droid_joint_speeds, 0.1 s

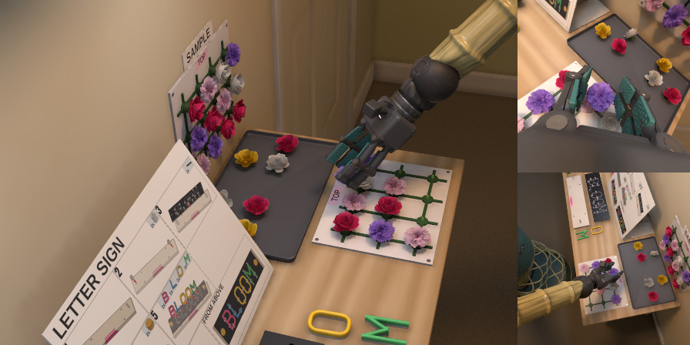R joints 147 25 23 121 36 -4 91, 719 -53 99, 42 56 -71, 80 -60 0, 49. Torso joints 435. Base. Camera 110 869 963, 52 -58 -62, -77 -64 -5

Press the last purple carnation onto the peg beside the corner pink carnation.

[0.24, 0.26, -0.15, 0.41, -0.23, -0.18, -0.24, 0.70, 0.005, 0.000, 0.000, 0.00]
